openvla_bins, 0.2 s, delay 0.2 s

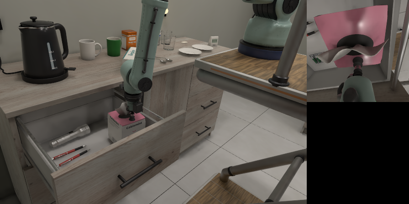R -84 72 866, -7 88 47, 71 -28 64, 0. Camera 602, 7 -88 -47

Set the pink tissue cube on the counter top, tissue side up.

131 98 112 128 128 128 0
